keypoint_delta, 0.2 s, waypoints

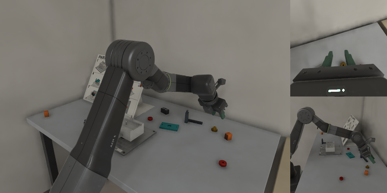R 338 417 823, 50 78 39, 62 0 -79, 39. Base. Camera 1284, 0 37 93, 100 0 0

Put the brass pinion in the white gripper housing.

R495507483492502502496502506 B500500500
